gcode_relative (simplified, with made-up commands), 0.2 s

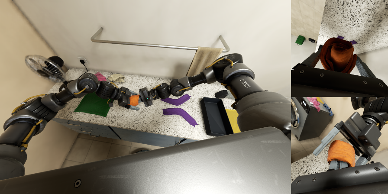R 458 15 513, 0 94 -35, 53 29 80, 4. L 463 -12 507, 0 -71 -71, 100 0 0, 101. Base. Head -10 55. Camera 121 -12 1038, 56 -10 -82, -17 -98 0

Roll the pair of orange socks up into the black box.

T1 G91 G1 X0.0 Y0.0 Z0.0 A0.0 B0.0 C0.0 S0.9
T2 G91 G1 X-0.1 Y0.2 Z0.7 A0.0 B0.0 C0.0 S98.0
